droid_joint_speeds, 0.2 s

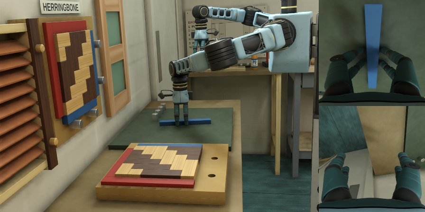R joints 107 45 -94 94 103 -97 -40, 493 -196 249, 0 0 -100, 0 100 0, 112, tips 19 -66 131, 19 66 131, -19 66 131, -19 -66 131. L joints 76 63 -93 108 -101 77 -24, 442 273 34, 0 0 -100, 34 -94 0, 35, tips 18 26 131, 19 -26 131, -19 -25 131, -19 26 131. Torso joints 747. Base. Camera -84 1612 462, 41 -88 -24, -91 -41 -7

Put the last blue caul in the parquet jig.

[0.00, 0.00, 0.00, 0.00, 0.00, 0.00, 0.00, 0.00, 0.000, 0.000, 0.000, 0.000, 0.000, 0.000, 0.000, 0.000, 0.000, 0.000, 0.000, 0.000, 0.00, 0.00, 0.00, 0.00, 0.00, 0.00, 0.00, 0.77, 0.000, -0.025, 0.000, 0.000, 0.026, 0.000, 0.000, 0.022, 0.000, 0.000, -0.020, 0.000, 0.000, 0.000, 0.000, 0.00]
